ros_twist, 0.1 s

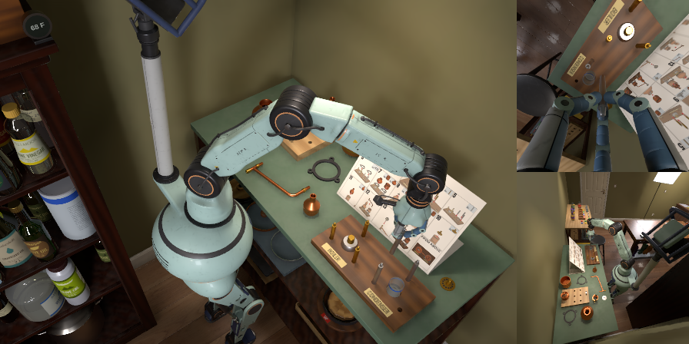R 333 -458 1120, -1 2 -100, 98 17 0, 8, tips 0 -11 146, 9 5 146, -13 7 146. Base. Camera -386 -792 2157, 38 54 -75, 82 -57 0

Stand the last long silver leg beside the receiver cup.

twist: {linear: {x: -0.079, y: -0.207, z: -0.062}, angular: {x: 0.00, y: 0.00, z: 0.00}}
gripper: {position: 0.000}
thumb: {thumb_x: 0.000, thumb_y: 0.000, thumb_z: 0.000}
index: {index_x: 0.000, index_y: 0.000, index_z: 0.000}
middle: {middle_x: 0.000, middle_y: 0.000, middle_z: 0.000}
cmd_vel: {linear: {x: 0.000, y: 0.000}, angular: {z: 0.00}}
